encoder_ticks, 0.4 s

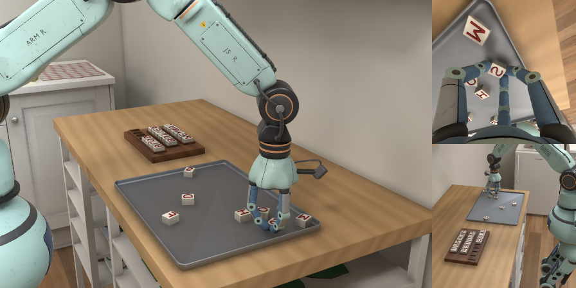R joints 26 43 90 4 43 124, 494 -240 905, -1 1 -100, -88 -47 0, 21, tips 0 -34 147, 9 6 148, -9 6 148. Torso joints 310. Base. Camera 1 -952 1377, 43 84 -33, 89 -46 -1
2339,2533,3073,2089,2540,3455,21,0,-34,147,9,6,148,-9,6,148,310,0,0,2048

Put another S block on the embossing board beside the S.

2328,2495,3087,2085,2563,3435,7,0,-28,145,7,1,146,-7,0,146,310,0,0,2048
